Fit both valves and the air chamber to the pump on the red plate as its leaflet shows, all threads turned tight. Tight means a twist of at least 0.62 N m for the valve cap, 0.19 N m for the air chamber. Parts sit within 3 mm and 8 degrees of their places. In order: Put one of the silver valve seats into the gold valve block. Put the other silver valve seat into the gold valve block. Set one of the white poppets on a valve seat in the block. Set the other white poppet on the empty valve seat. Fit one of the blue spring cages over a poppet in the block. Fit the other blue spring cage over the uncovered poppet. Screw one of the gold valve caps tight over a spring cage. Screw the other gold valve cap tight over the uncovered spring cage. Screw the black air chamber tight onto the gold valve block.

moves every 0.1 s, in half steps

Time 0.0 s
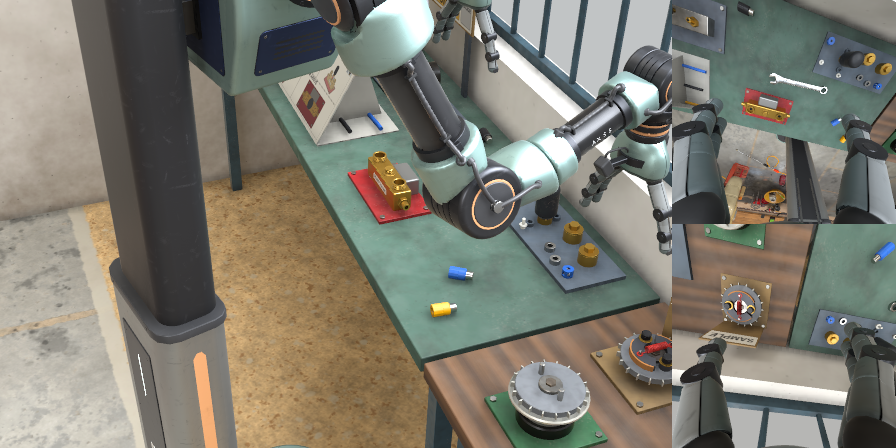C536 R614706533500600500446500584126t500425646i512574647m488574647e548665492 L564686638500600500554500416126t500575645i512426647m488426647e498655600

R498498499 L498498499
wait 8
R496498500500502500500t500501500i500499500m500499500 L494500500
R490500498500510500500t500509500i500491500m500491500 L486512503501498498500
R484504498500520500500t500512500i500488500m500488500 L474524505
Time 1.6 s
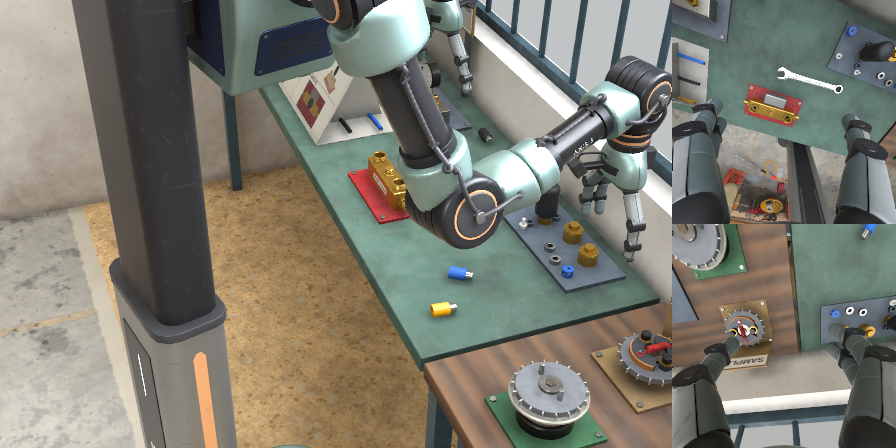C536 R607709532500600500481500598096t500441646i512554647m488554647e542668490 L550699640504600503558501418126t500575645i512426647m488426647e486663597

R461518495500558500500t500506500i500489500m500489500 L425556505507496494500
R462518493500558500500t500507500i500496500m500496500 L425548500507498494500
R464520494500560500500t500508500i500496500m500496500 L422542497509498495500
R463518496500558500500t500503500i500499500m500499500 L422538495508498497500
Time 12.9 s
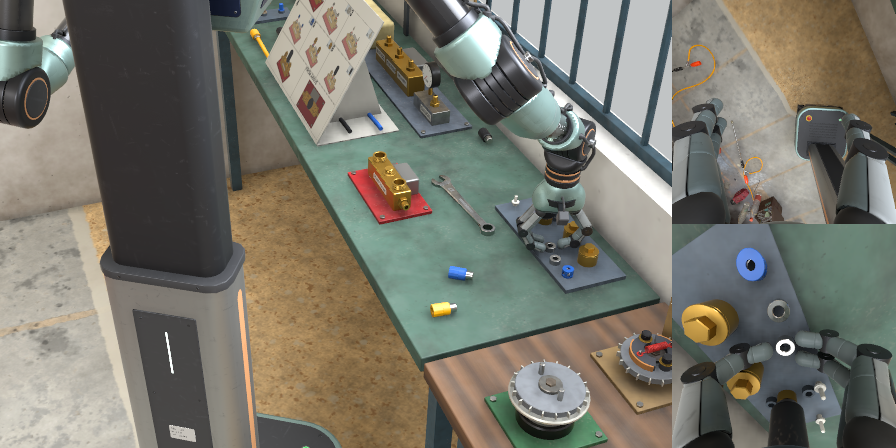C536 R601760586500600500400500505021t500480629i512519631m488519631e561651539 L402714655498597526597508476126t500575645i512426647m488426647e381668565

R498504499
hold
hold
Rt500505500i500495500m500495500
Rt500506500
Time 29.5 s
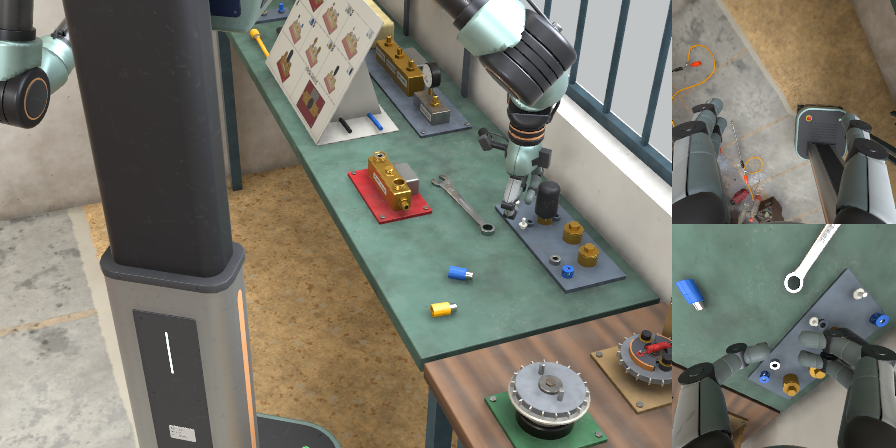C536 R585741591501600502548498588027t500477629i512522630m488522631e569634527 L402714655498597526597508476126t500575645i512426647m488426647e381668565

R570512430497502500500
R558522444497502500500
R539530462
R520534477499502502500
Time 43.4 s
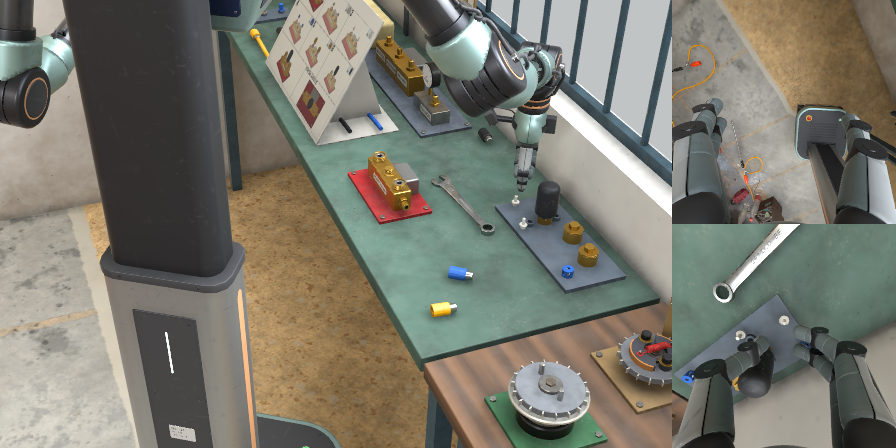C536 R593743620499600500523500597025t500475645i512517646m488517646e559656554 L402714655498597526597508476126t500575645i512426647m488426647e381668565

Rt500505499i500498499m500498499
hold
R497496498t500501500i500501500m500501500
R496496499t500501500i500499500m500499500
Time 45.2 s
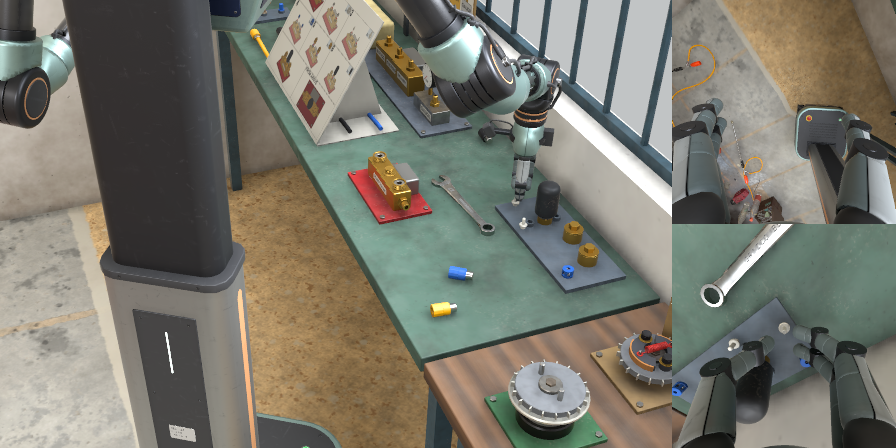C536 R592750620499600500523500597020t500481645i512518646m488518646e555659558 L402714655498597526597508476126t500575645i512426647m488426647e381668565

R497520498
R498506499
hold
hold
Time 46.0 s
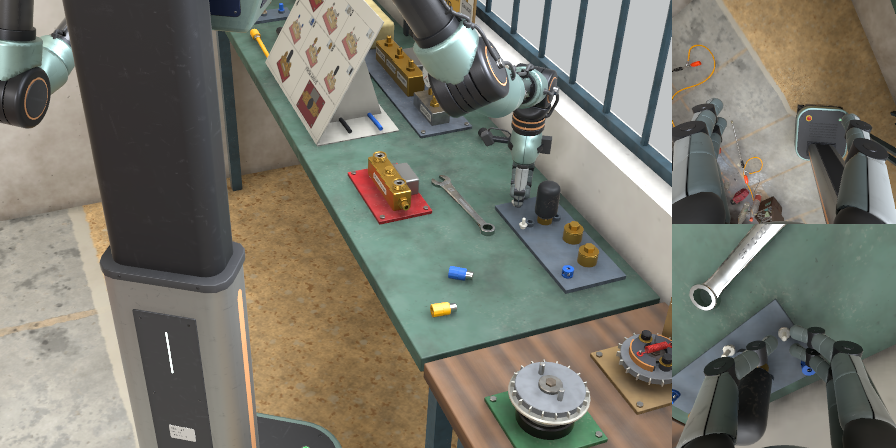C536 R592754620500600500523500597012t500485645i512514646m488513646e554660559 L402714655498597526597508476126t500575645i512426647m488426647e381668565

Rt500504500m500495500
Rt500504500i500495500m500495500
R498498499t500504500i500495500m500495500
Rt500504500i500495500m500495500
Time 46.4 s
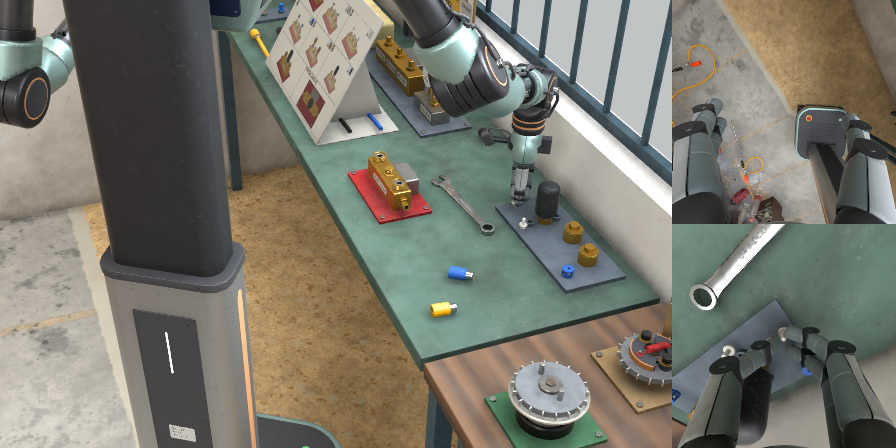C536 R592754620500600500523500597003t500489645i512509647m488508647e554660559 L402714655498597526597508476126t500575645i512426647m488426647e381668565

Rt500504500i500495500m500496500
Rt500500499i500499500m500499500
Rt500502499i500497499m500499499
Ri500497498
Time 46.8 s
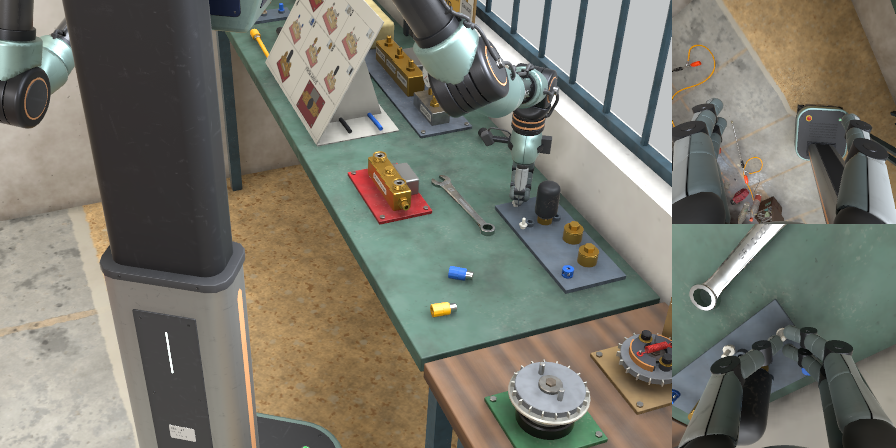C536 R592754620500600500523500597000t500490645i512508647m488505646e554660560 L402714655498597526597508476126t500575645i512426647m488426647e381668565

Rt500504499m500498499
Rt500503499
Ri500497499
Ri500496499
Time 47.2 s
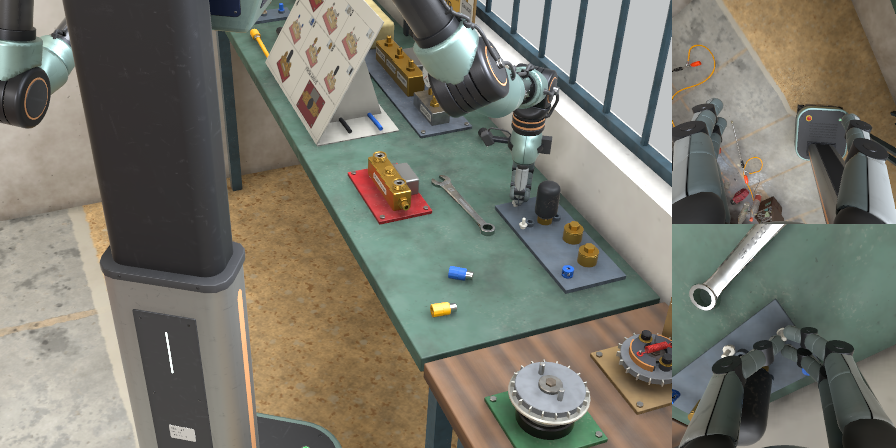C536 R592754620500600500523500597000t500492645i512508647m488504646e554660560 L402714655498597526597508476126t500575645i512426647m488426647e381668565

hold
R498492499
R498482499
R496468499500506500500
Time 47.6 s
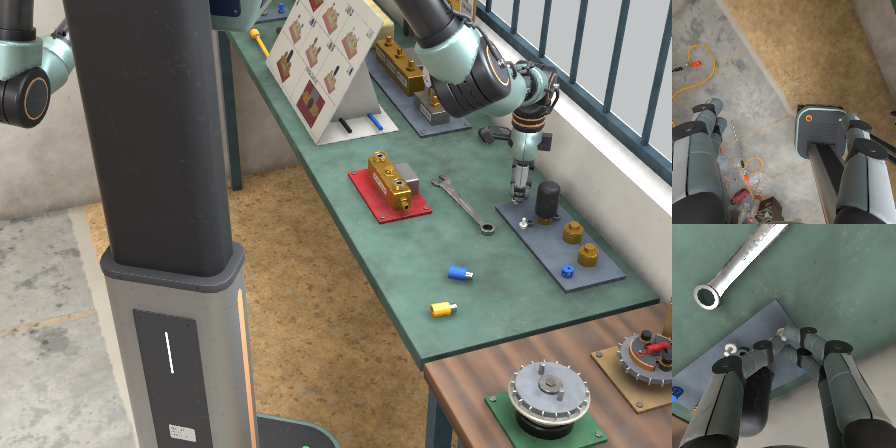C536 R592752620500600500523500597000t500492645i512507647m488504646e555660559 L402714655498597526597508476126t500575645i512426647m488426647e381668565

R492452501502516501500
R475442506500522500500
R449440517500524500500
R426454524500524500500
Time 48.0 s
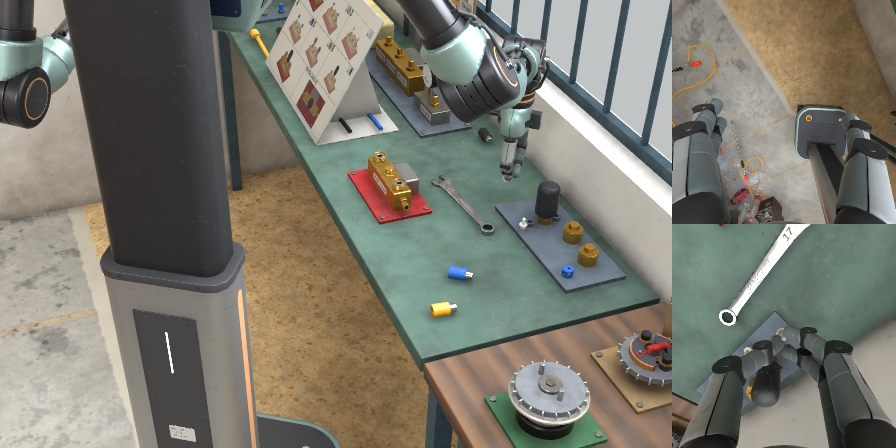C536 R586742622500600500537500593000t500492645i512507647m488504646e557658553 L402714655498597526597508476126t500575645i512426647m488426647e381668565

R411470531500524500500
R403484535500524500500
R403492535500522500500
R402496536500524500500
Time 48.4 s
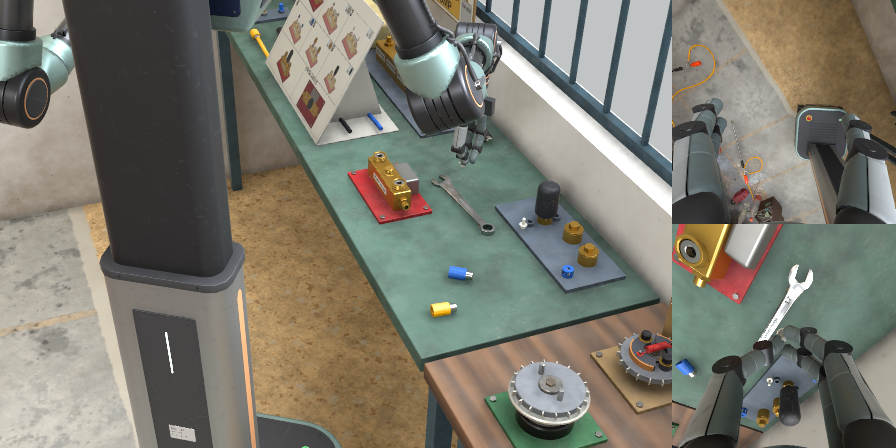C536 R564737630501600500555500584000t500492645i512507647m488504646e545665554 L402714655498597526597508476126t500575645i512426647m488426647e381668565

R403498535499524502500
R403498535500522503500
R403498535500524500500
R406498534500524500500
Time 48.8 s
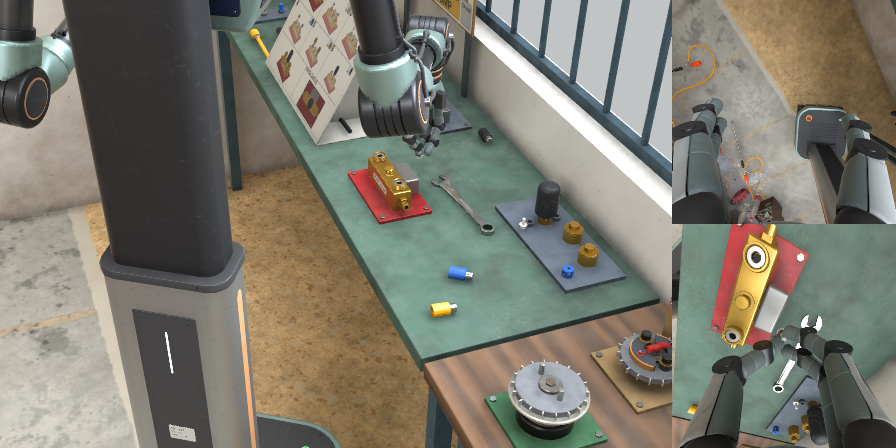C536 R546737637500600500567500574000t500492645i512507647m488504646e527672560 L402714655498597526597508476126t500575645i512426647m488426647e381668565

R414498530500524500500
R429500524500522500500
R445500516500518500500
R467498510500512500500
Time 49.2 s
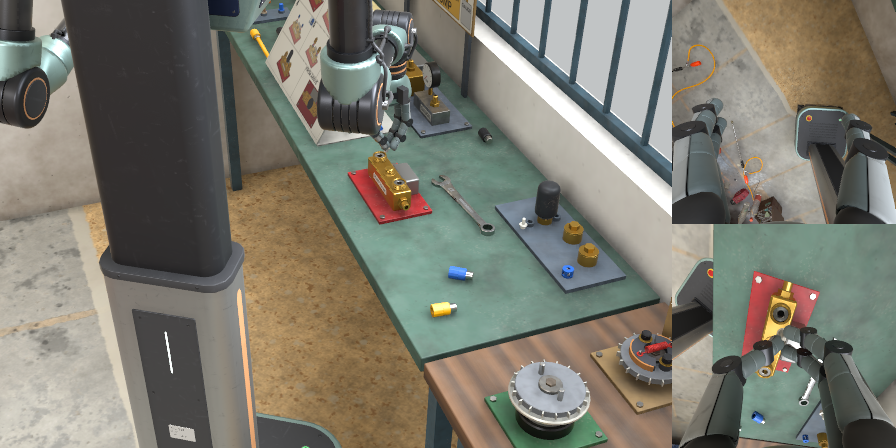C536 R530738643500600500579500562000t500492645i512507647m488504646e512673566 L402714655498597526597508476126t500575645i512426647m488426647e381668565

R486498505
hold
hold
hold
R500498497
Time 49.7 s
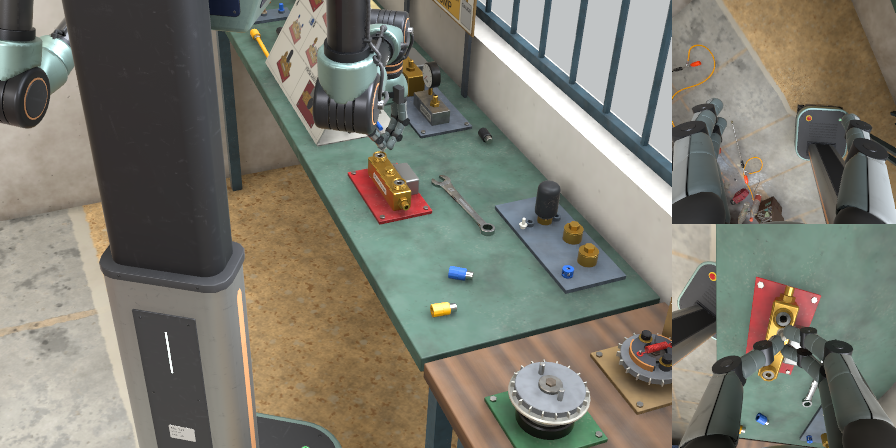C536 R528737643500600500580500560000t500492645i512507647m488504646e510673566 L402714655498597526597508476126t500575645i512426647m488426647e381668565

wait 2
R500500497500502500500
hold
R501498498
R501498498
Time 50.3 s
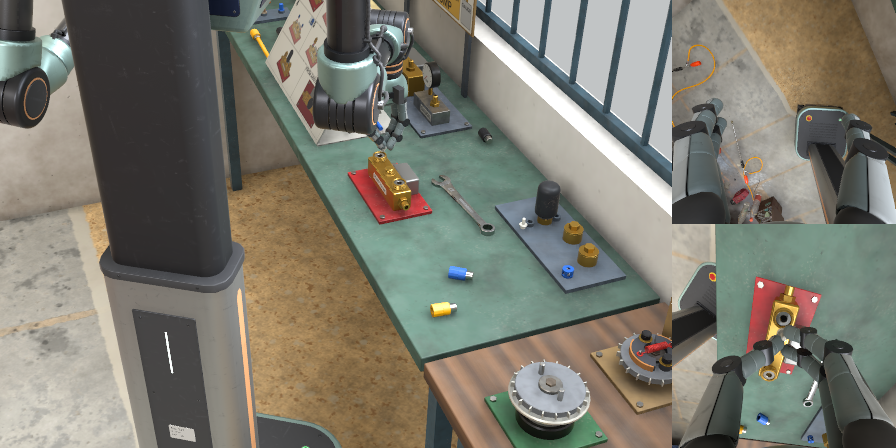C536 R528738643500600499580500559000t500492645i512507647m488504646e510673566 L402714655498597526597508476126t500575645i512426647m488426647e381668565

hold
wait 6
R496502505
R492506511
R492508511
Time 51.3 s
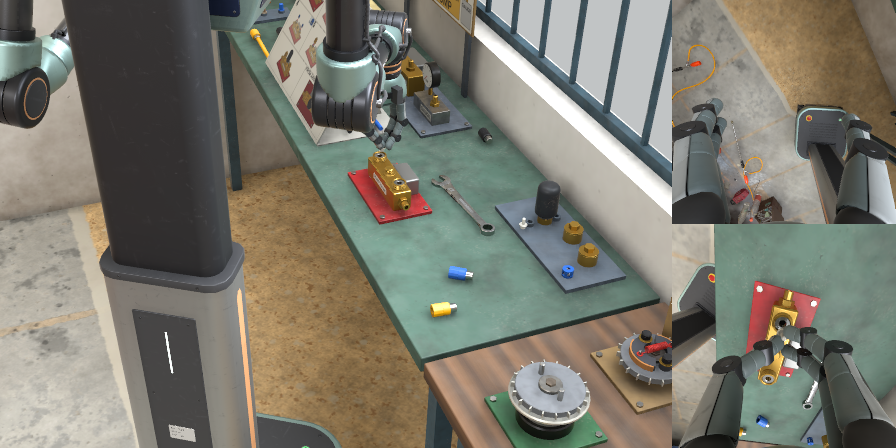C536 R527739645500600499580500559000t500492645i512507647m488504646e509673568 L402714655498597526597508476126t500575645i512426647m488426647e381668565

R494510508
R498512503503500500500
R498512499
R500508497
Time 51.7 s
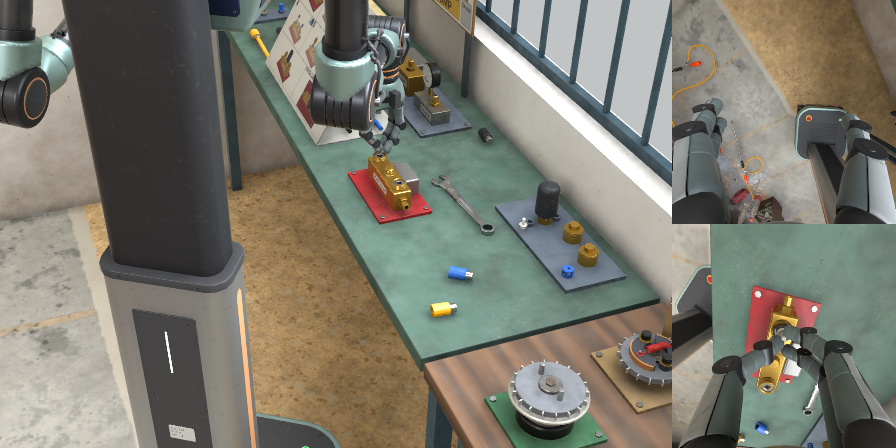C536 R527741646500600500580500559000t500492645i512507647m488504646e509673569 L402714655498597526597508476126t500575645i512426647m488426647e381668565

R500506497
R500506497
R500506497
hold
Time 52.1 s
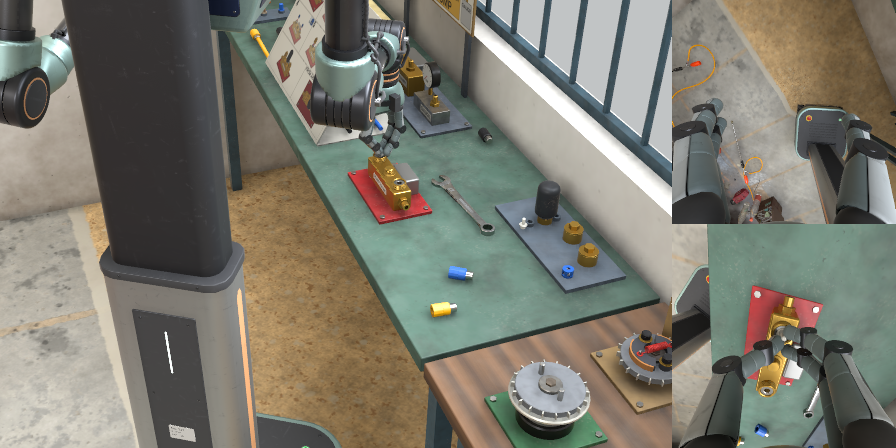C536 R527743646500600500580500559000t500492645i512507647m488504646e509673569 L402714655498597526597508476126t500575645i512426647m488426647e381668565

R500500500t500501500
R500500500500500500500i500499499
Rt500499500i500501500m500501500
Rt500498500i500503500m500503500
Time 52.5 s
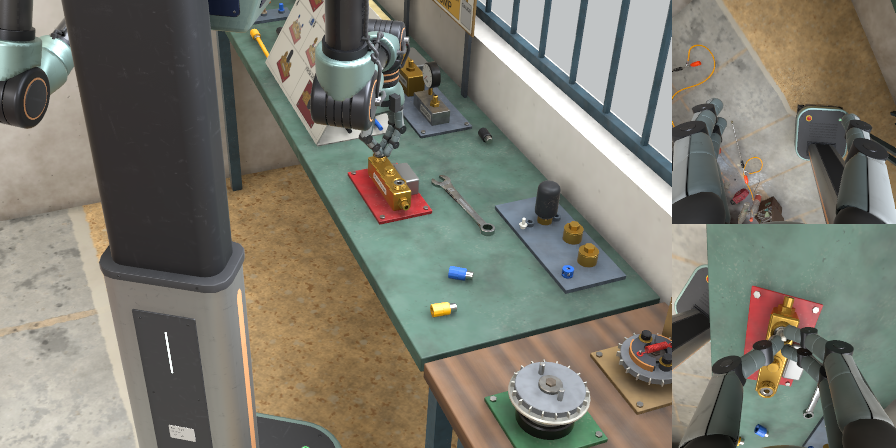C536 R527743646500600500580500559000t500491645i512508647m488504646e509673569 L402714655498597526597508476126t500575645i512426647m488426647e381668565

Rt500496500i500504500m500504500
Rt500495500i500505500m500505500
R500498497t500492500i500508500m500510501
Rt500495500i500507500m500510501
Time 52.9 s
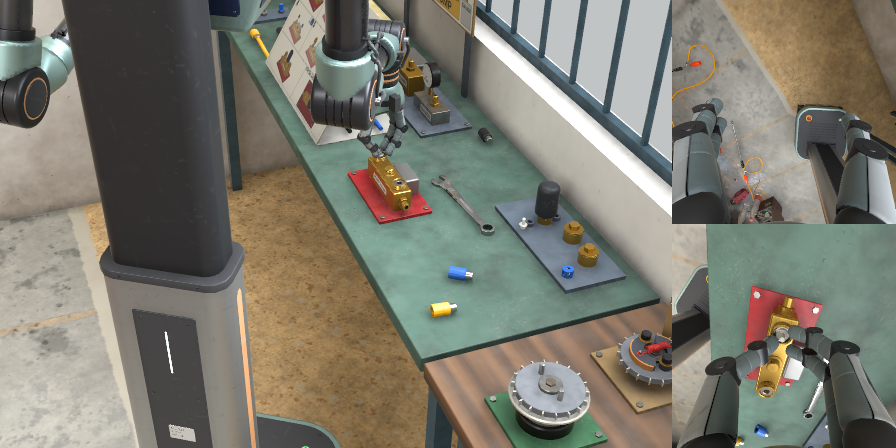C536 R527743646500600500580500559011t500484645i512514647m488511646e509673569 L402714655498597526597508476126t500575645i512426647m488426647e381668565

hold
Rt500499500i500502500
hold
hold
R500484497t500498500i500501500m500501500
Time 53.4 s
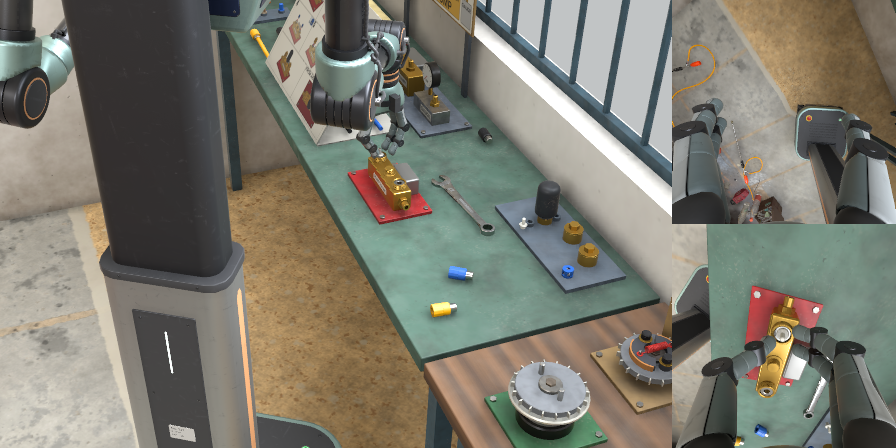C536 R527743646500600500580500559017t500482645i512517647m488517647e509673569 L402714655498597526597508476126t500575645i512426647m488426647e381668565

R504470495500504500500
R522470481500528500500m500501500
R547476465500552500500
R569484449500562500500
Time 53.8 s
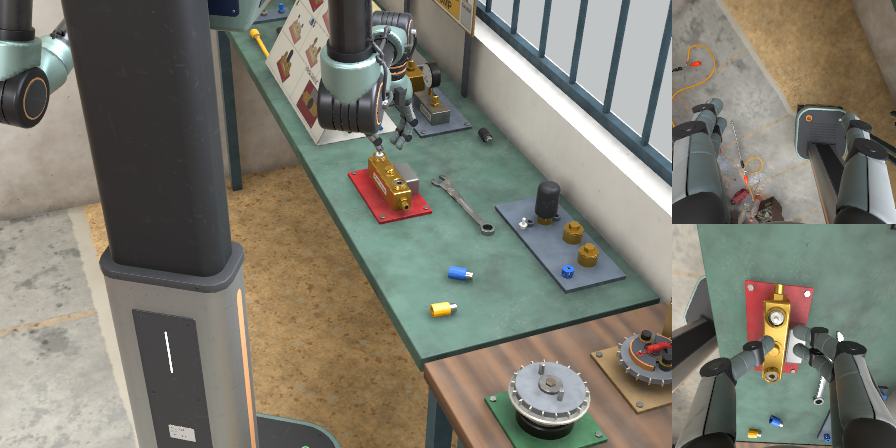C536 R530738643500600500588500547020t500481645i512518647m488517647e513673565 L402714655498597526597508476126t500575645i512426647m488426647e381668565

R580492441500564500500
R587496435500566500500
R586498437500564500500
R586498437500564500500
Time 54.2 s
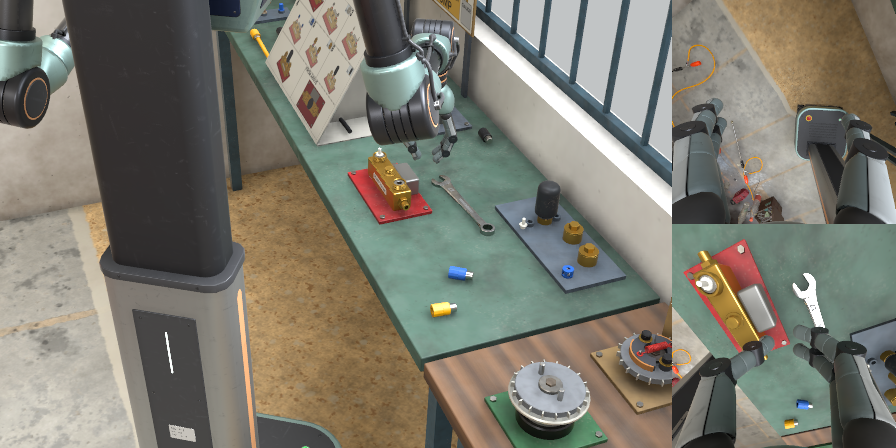C536 R550737629501600500600499494020t500481645i512518647m488518647e533670552 L402714655498597526597508476126t500575645i512426647m488426647e381668565

R586498437500564500500
R587498435500566500500
R583500437500564500500
R587500435500566500500
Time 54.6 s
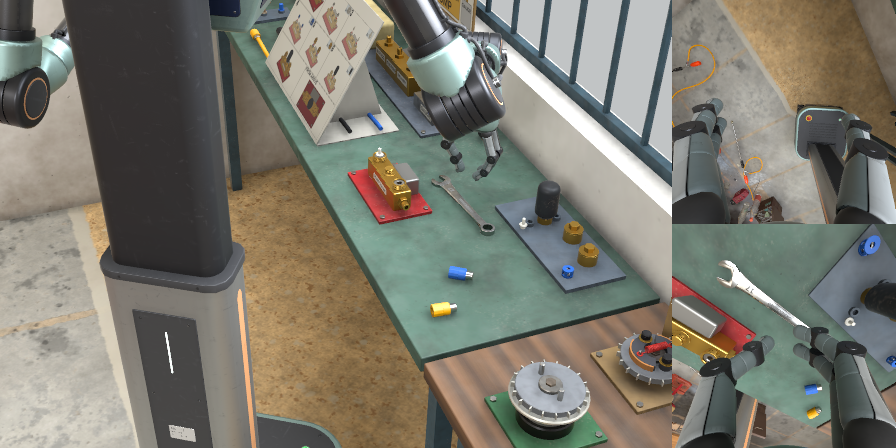C536 R569737616500600500585500448020t500481645i512518647m488518647e553658541 L402714655498597526597508476126t500575645i512426647m488426647e381668565

R584500439500564500500
R576506442500564500500
R566514450500564500500
R547524465501556498500
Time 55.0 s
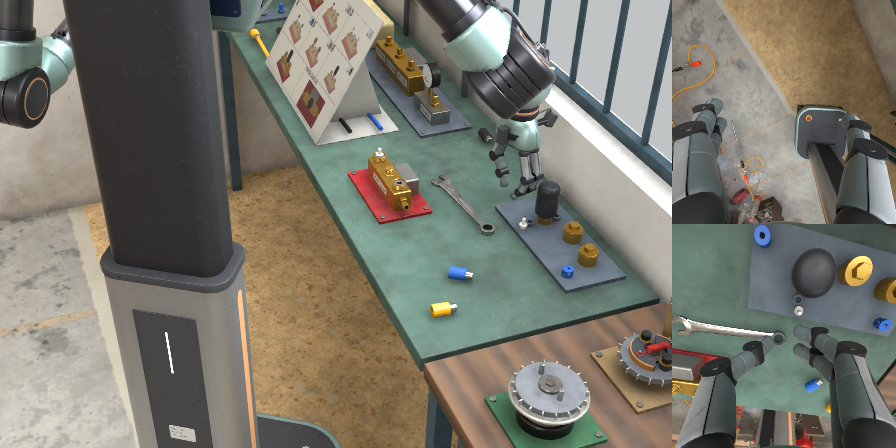C536 R586739604500600500551500414020t500481645i512518647m488518647e565646536 L402714655498597526597508476126t500575645i512426647m488426647e381668565

R526526479501546498500
R509516492500526500500
R501506498500510500500
hold
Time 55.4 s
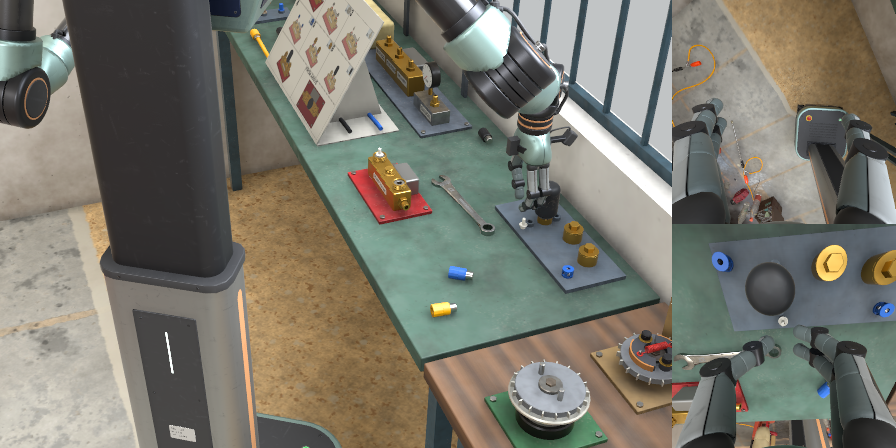C536 R590743601500600500531500405020t500481645i512518647m488518647e564647536 L402714655498597526597508476126t500575645i512426647m488426647e381668565

hold
hold
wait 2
R496498499
hold
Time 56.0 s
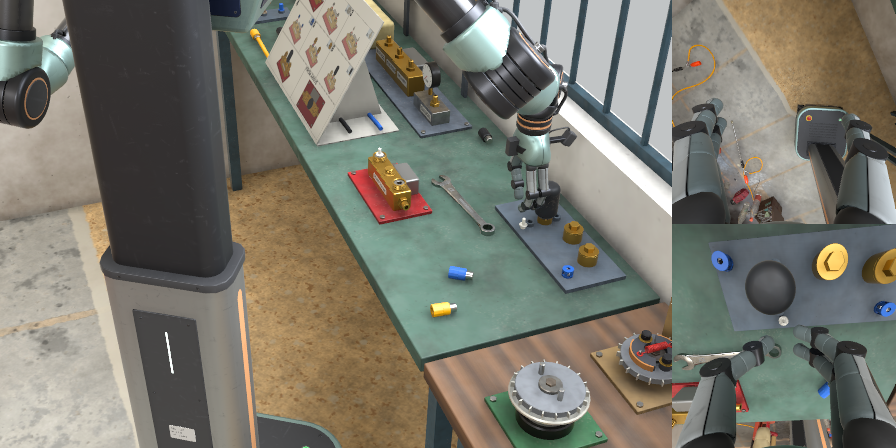C536 R590743601500600500531500405020t500481645i512518647m488518647e564647536 L402714655498597526597508476126t500575645i512426647m488426647e381668565

hold
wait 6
R500510500
R500526500
R500540500
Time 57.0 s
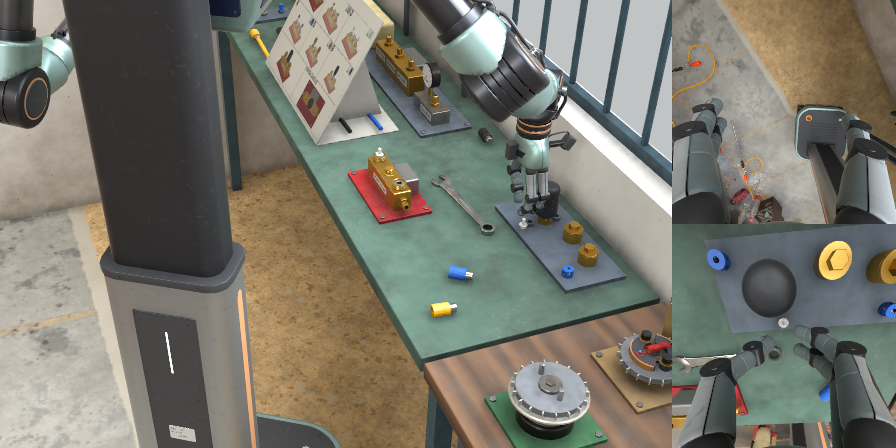C536 R590746601500600500531500405020t500481645i512518647m488518647e562649537 L402714655498597526597508476126t500575645i512426647m488426647e381668565

R500546500
R497534500
R497520500
R498506499
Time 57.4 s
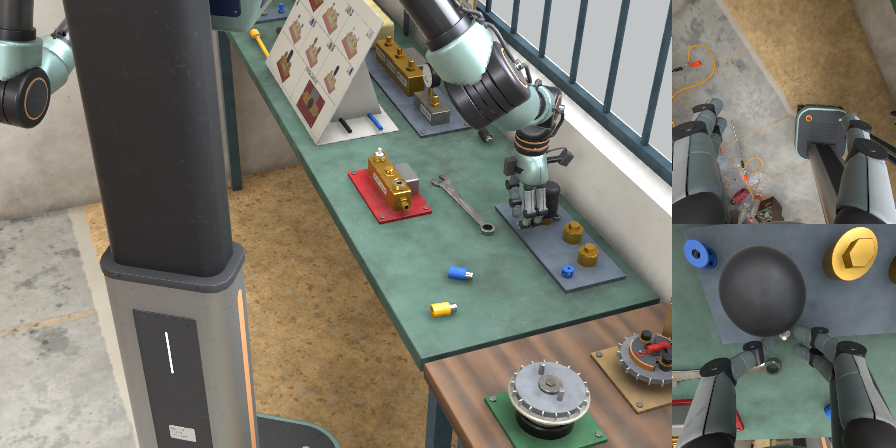C536 R590754602500600500531500405020t500481645i512518647m488518647e558654542 L402714655498597526597508476126t500575645i512426647m488426647e381668565

hold
hold
R498498499t500504500i500496500m500496500
Ri500495500m500495500
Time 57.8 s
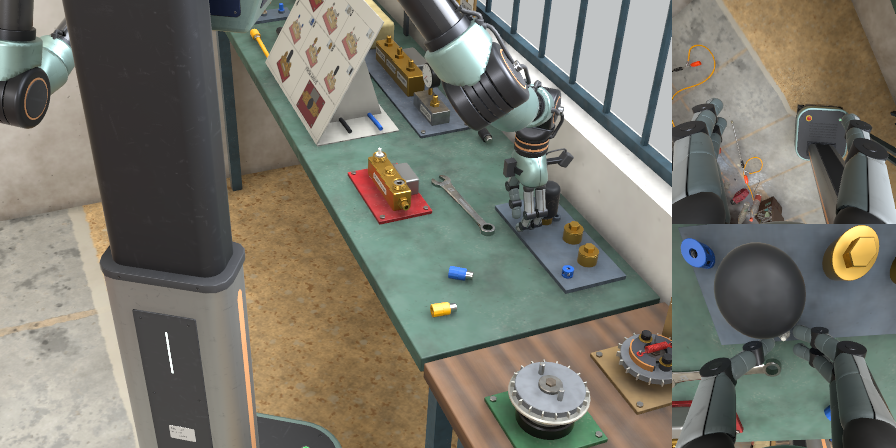C536 R590754601500600500531500405019t500481645i512518647m488517647e558655541 L402714655498597526597508476126t500575645i512426647m488426647e381668565

Rt500504500i500495500m500495500
Rt500504500i500495500m500495500
Rt500504500i500495500m500495500
Rt500504500i500495500m500495500
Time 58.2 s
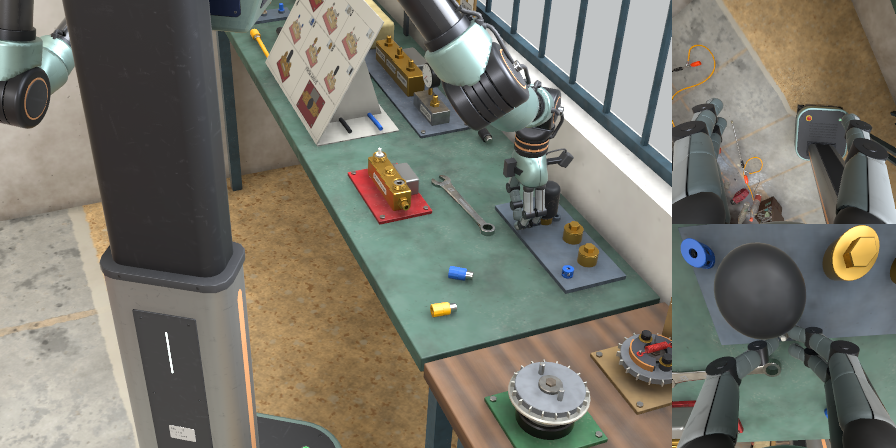C536 R590754601500600500531500405008t500486645i512512647m488511647e558655541 L402714655498597526597508476126t500575645i512426647m488426647e381668565

Rt500504500i500494500m500495500
Rt500504500i500494500m500495500
Rt500504500m500496500
Rt500501500i500498499m500499500
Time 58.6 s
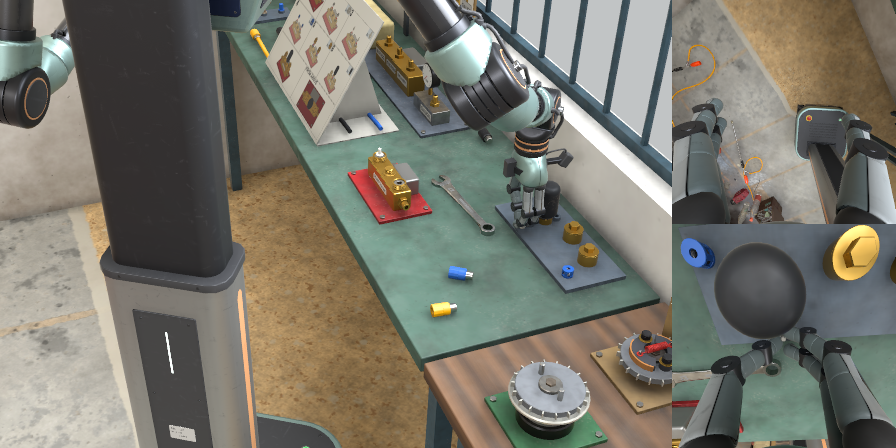C536 R590754601500600500531500405000t500490646i512507648m488506647e558655541 L402714655498597526597508476126t500575645i512426647m488426647e381668565

Rt500502499i500497498m500499499
Ri500496498
Rt500504498i500495498m500497499
R498496499t500504499
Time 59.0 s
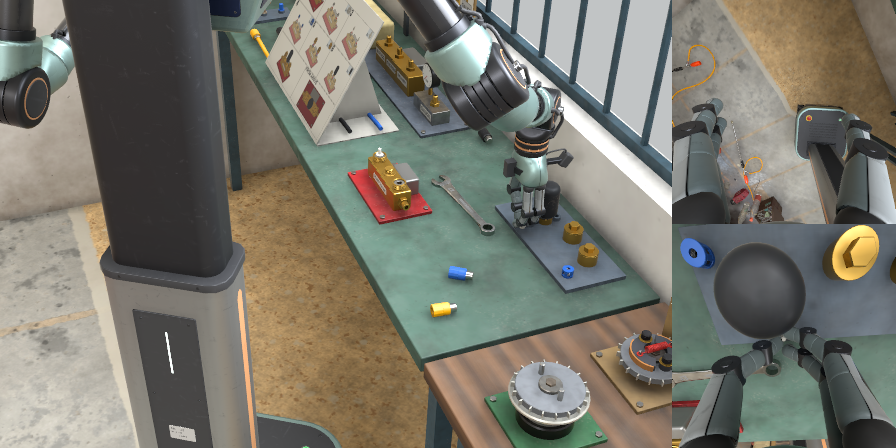C536 R590754601500600500531500405000t500491645i512507647m488505646e558655541 L402714655498597526597508476126t500575645i512426647m488426647e381668565

R498486499
R498474499
R492456501
R482442507
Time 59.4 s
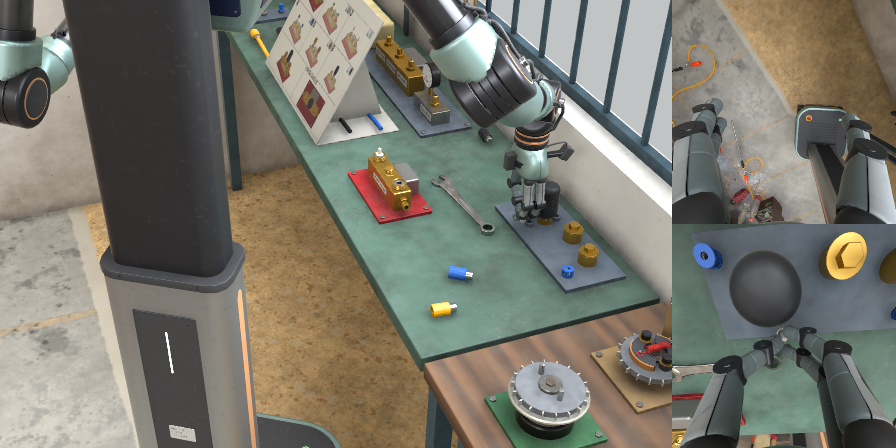C536 R590749602500600500531500405000t500491645i512507647m488503646e560651539 L402714655498597526597508476126t500575645i512426647m488426647e381668565

R455440513
R426448522
R405462529
R396480534
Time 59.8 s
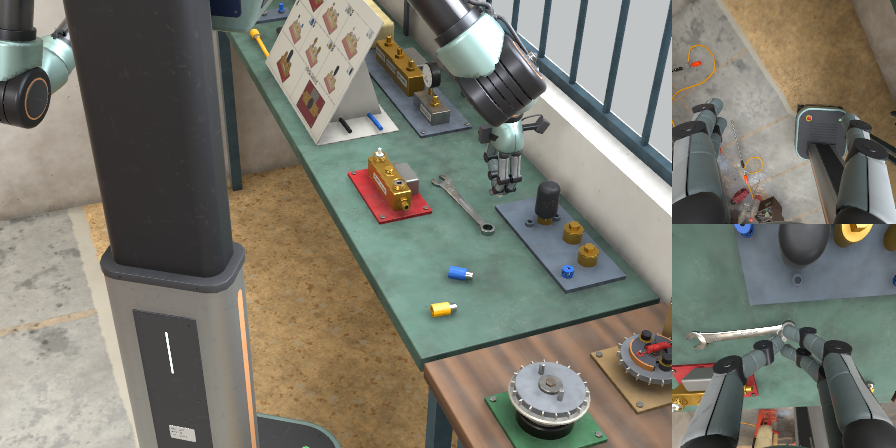C536 R579739605500600500531500405000t500491645i512507647m488503646e560650534 L402714655498597526597508476126t500575645i512426647m488426647e381668565

R391492535
R391496535
R396498534
R396500534
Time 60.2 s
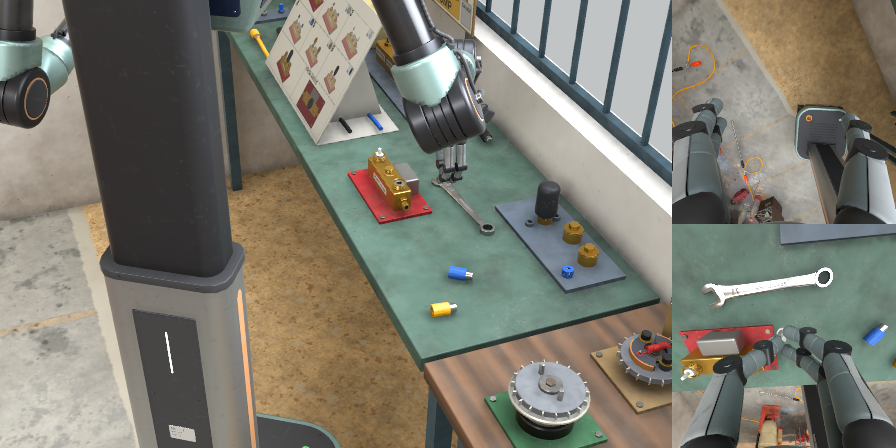C536 R555737613500600500531500405000t500491645i512507647m488503646e540663536 L402714655498597526597508476126t500575645i512426647m488426647e381668565

R403500532
R412498526
R431498521
R451498515
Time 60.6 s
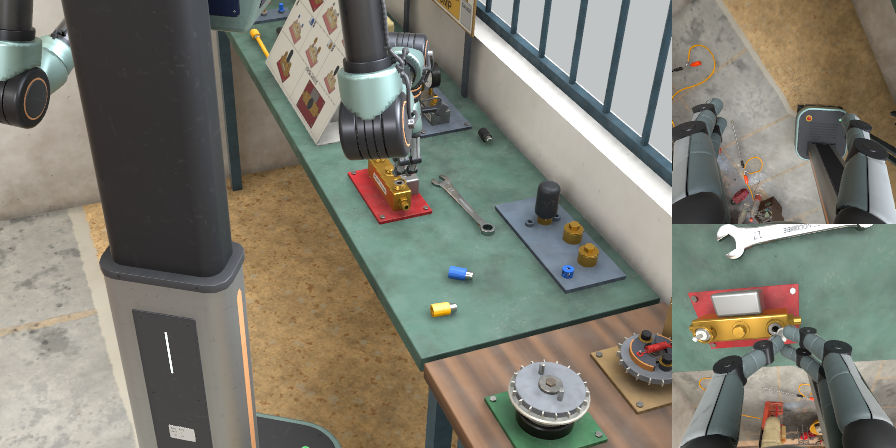C536 R535737619500600500531500405000t500491645i512507647m488503646e518670542 L402714655498597526597508476126t500575645i512426647m488426647e381668565

R474500508
R489500502
hold
hold
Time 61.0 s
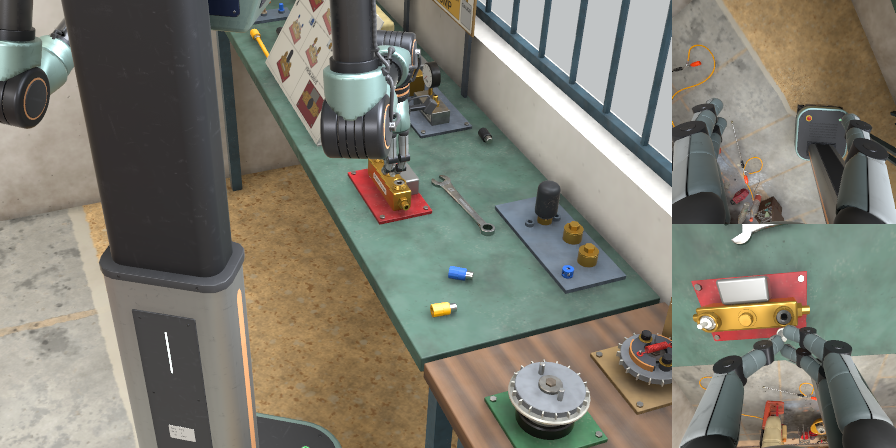C536 R530737621500600500531500405000t500491645i512507647m488503646e513671543 L402714655498597526597508476126t500575645i512426647m488426647e381668565

hold
hold
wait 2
R503500500
hold
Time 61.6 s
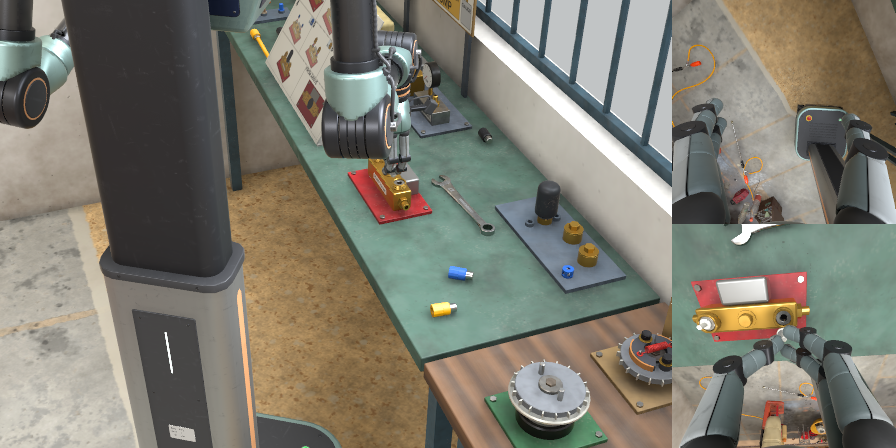C536 R530738621500600500531500405000t500491645i512507647m488503646e514671543 L402714655498597526597508476126t500575645i512426647m488426647e381668565

hold
hold
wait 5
R508502499
R517506501
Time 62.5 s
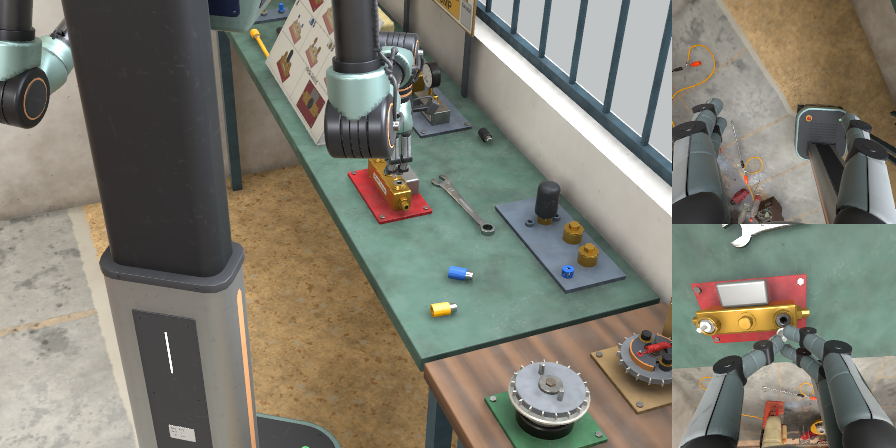C536 R531738621500600500531500405000t500491645i512507647m488503646e515671543 L402714655498597526597508476126t500575645i512426647m488426647e381668565

R516510502
R510512500
R503512500
R500510500
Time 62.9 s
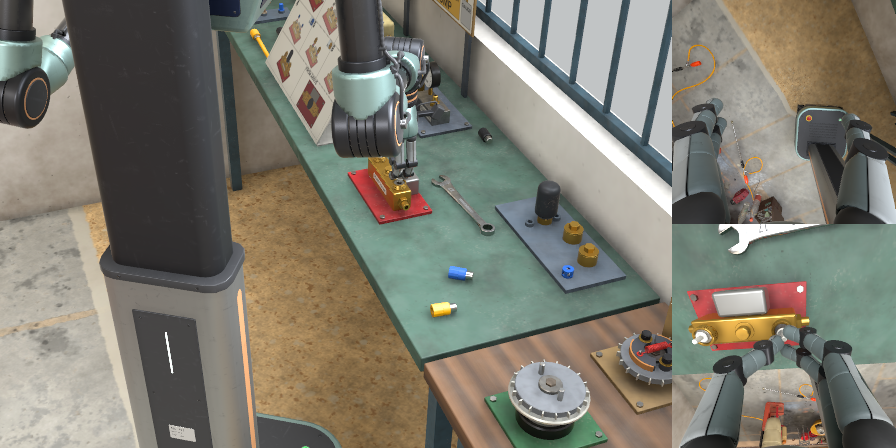C536 R533741621500600500531500405000t500491645i512507647m488503646e517671544 L402714655498597526597508476126t500575645i512426647m488426647e381668565

R498508499
R498508499
R500506497
R500504500
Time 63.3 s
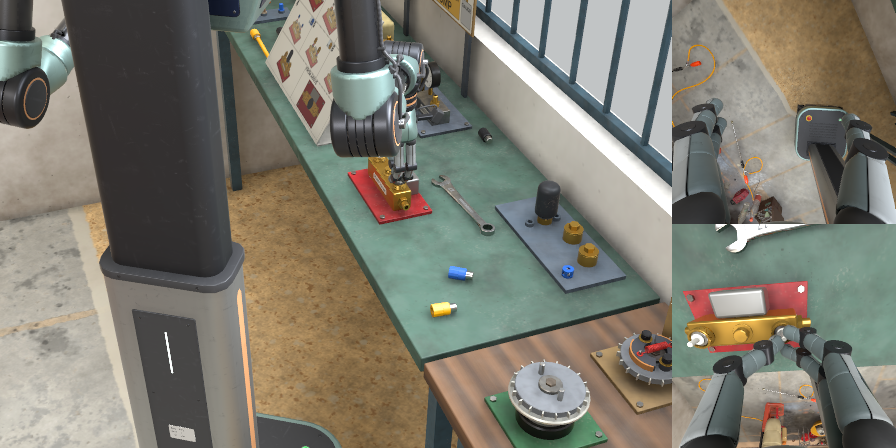C536 R533743621500600500531500405000t500491645i512507647m488503646e517671544 L402714655498597526597508476126t500575645i512426647m488426647e381668565

R500504500
Rt500502499i500496499
R500500497t500501500i500499500
Rt500499500i500501500m500501500
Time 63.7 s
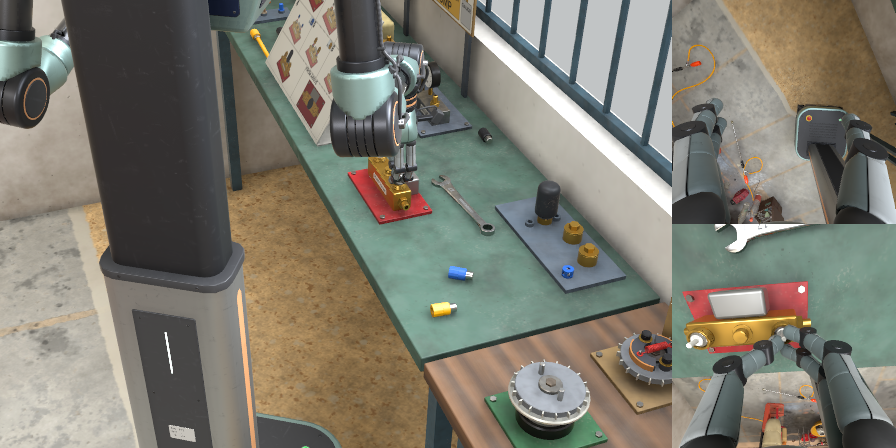C536 R533743621500600500531500405000t500491646i512507647m488503646e517671545 L402714655498597526597508476126t500575645i512426647m488426647e381668565

Rt500498500i500502500m500503500
Rt500496500i500504500m500504500
Rt500495500i500505500m500505500
Rt500491500i500511500m500511501
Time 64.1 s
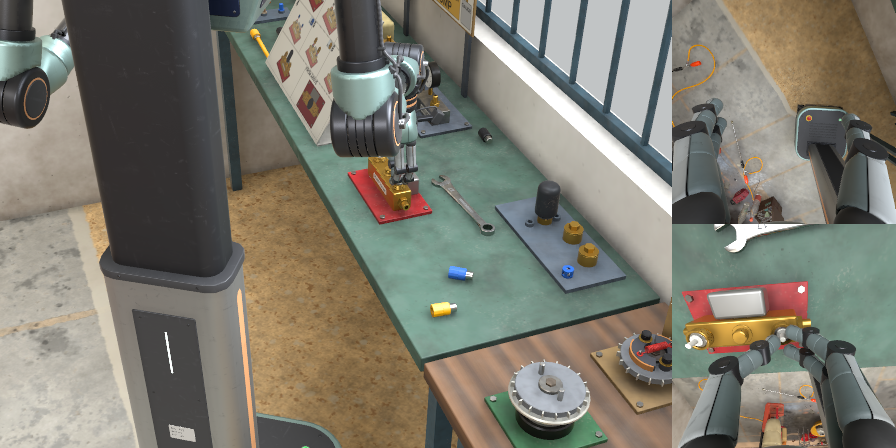C536 R533743621500600500531500405005t500487646i512511647m488507646e517671545 L402714655498597526597508476126t500575645i512426647m488426647e381668565

Rt500494500i500511499m500510501
Ri500510499
Ri500502500m500504500
Ri500498500
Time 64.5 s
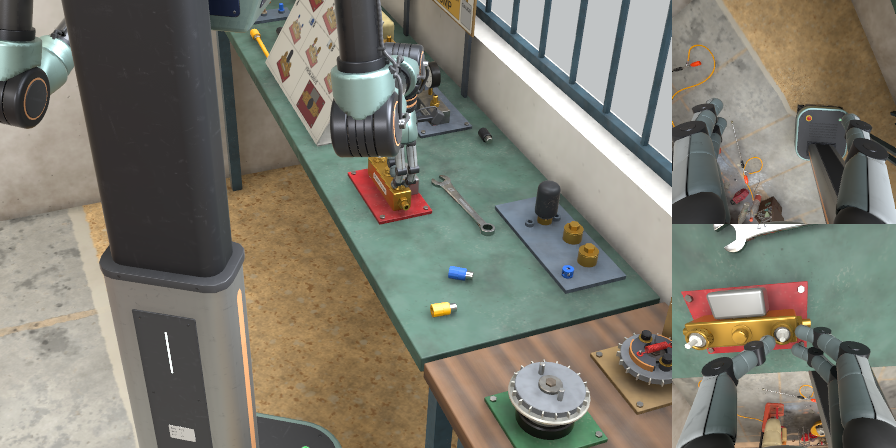C536 R533743621500600500531500405019t500482646i512520646m488516647e517671545 L402714655498597526597508476126t500575645i512426647m488426647e381668565

hold
hold
R498484499t500494500i500505500m500507500
R502470497
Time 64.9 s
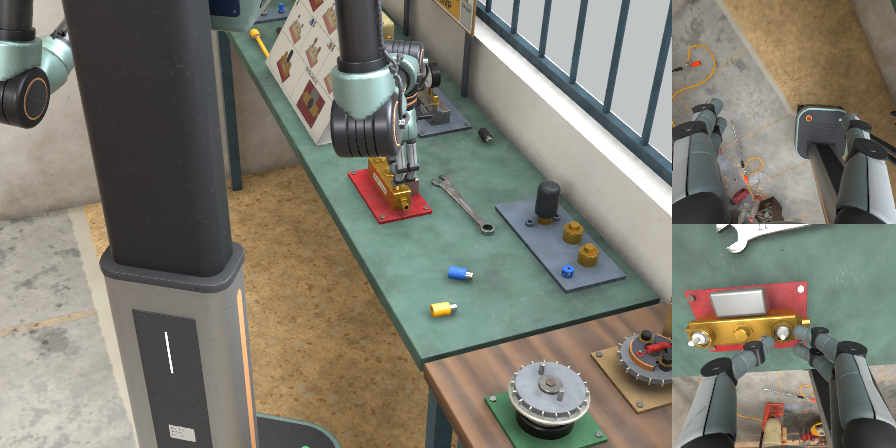C536 R533741621500600500531500405023t500479646i512519646m488519646e517671544 L402714655498597526597508476126t500575645i512426647m488426647e381668565

R522470481
R545476464
R568486446
R583492437
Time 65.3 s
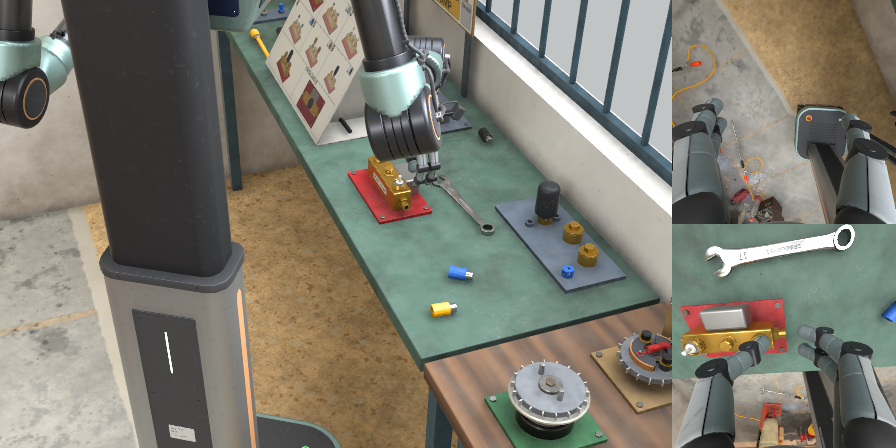C536 R545737613500600500531500405030t500476646i512523646m488523646e530667537 L402714655498597526597508476126t500575645i512426647m488426647e381668565

R589496432500500500500
R588498434
R585498434
R585498434
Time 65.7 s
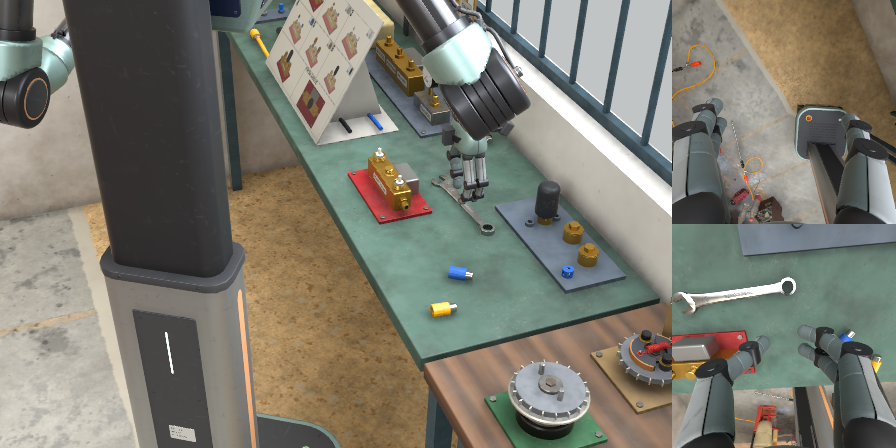C536 R562737600500600500531500405030t500476646i512523646m488523646e555649526 L402714655498597526597508476126t500575645i512426647m488426647e381668565

R585498434
R586498437
R584498436
R585498434
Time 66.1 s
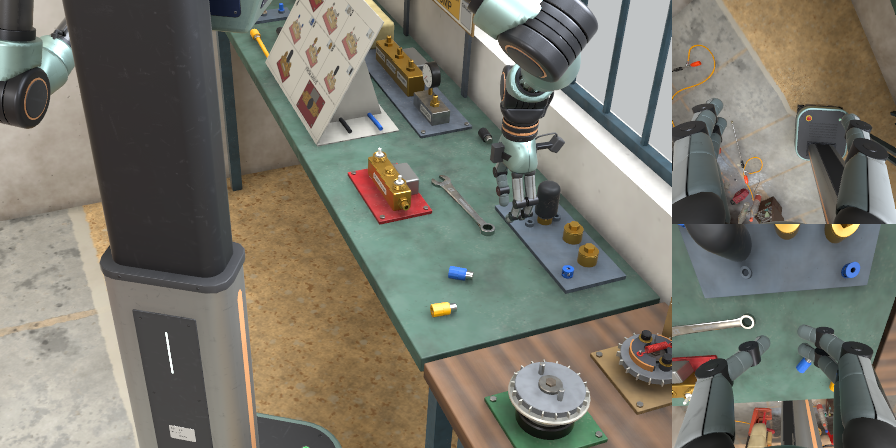C536 R583737584500600500531500405030t500476646i512523646m488523646e573627526 L402714655498597526597508476126t500575645i512426647m488426647e381668565

R584500436
R583502437
R574510443
R564520448
